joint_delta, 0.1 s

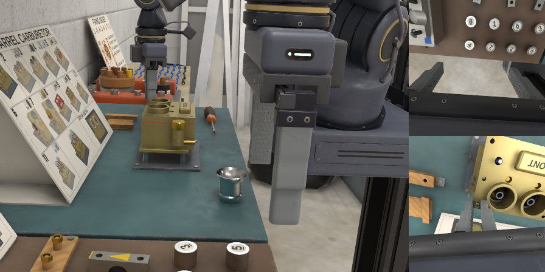R joints -57 55 -54 110 34 43 152, 419 -91 904, 0 0 -100, -29 96 0, 12. L joints 39 14 -23 93 -5 57 -59, 260 587 988, 0 0 -100, 0 -100 0, 110. Torso joints 542. Base. Camera 331 936 1128, -4 -95 -30, -100 3 5

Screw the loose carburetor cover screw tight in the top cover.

R497497497501497503501510 B500500500
